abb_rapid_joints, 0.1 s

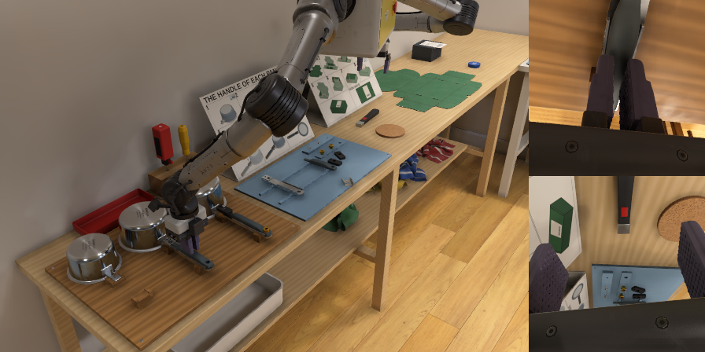R joints -67 18 46 133 57 -84 -105, 29 -464 182, 1 14 -99, -100 6 0, 94. L joints -17 73 -24 82 75 -48 -21, 268 625 58, -1 0 -100, -34 -94 0, 10. Torso joints 591. Base. Camera -321 1497 865, 34 -79 -51, -93 -37 -4
T_ROB_R: MoveAbsJ [-66.6,18.1,46.4,133.2,57.0,-84.0,-104.6], vmax, fine, tool0;
T_ROB_R: g_MoveTo 94.0;
T_ROB_L: MoveAbsJ [-16.8,73.2,-23.9,82.1,75.4,-48.5,-20.9], vmax, fine, tool0;
T_ROB_L: g_MoveTo 9.8;
Set_torso [591.2];
Set_base [0.0,0.0,0.0];

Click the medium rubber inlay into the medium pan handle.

T_ROB_L: g_MoveTo 6.0;
Set_base [0.0,0.1,0.0];
